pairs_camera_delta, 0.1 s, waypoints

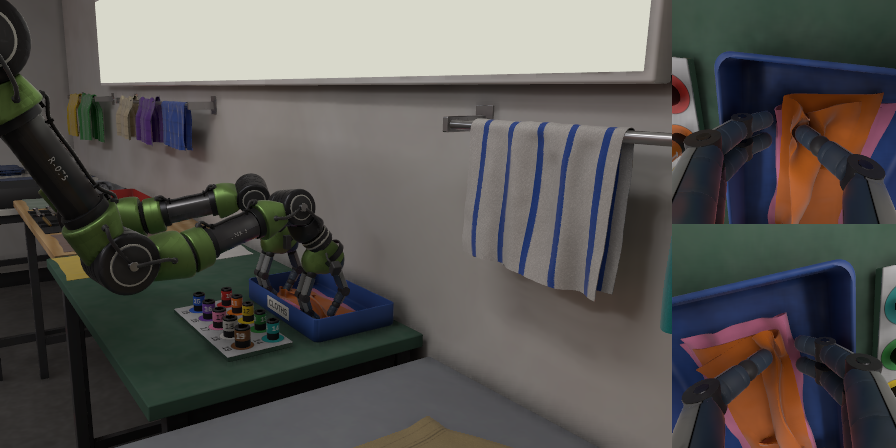R -28 182 1293, -2 98 20, -90 7 -43, 21, tips 0 -20 145, 12 19 147, -12 18 147. L -132 149 1443, -4 98 19, 84 -7 53, 22, tips 0 20 146, 12 -19 147, -12 -19 147. Base. Camera 487, 0 -98 -21

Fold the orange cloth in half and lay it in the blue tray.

R: rotation rx=+0.4 ry=+0.1 rz=-0.7 grip=+1 thumb thumb_x=+0 thumb_y=+0 thumb_z=+1 index index_x=+0 index_y=+0 index_z=+0 middle middle_x=+0 middle_y=+0 middle_z=+0 | L: position x=+0 y=-1 z=-1 rotation rx=+0.3 ry=+0.2 rz=-0.6 grip=+1 thumb thumb_x=+0 thumb_y=+0 thumb_z=+0 index index_x=+0 index_y=+0 index_z=+0 middle middle_x=+0 middle_y=+0 middle_z=+0 | base forward=+0 left=+0 turn_left=+0.0
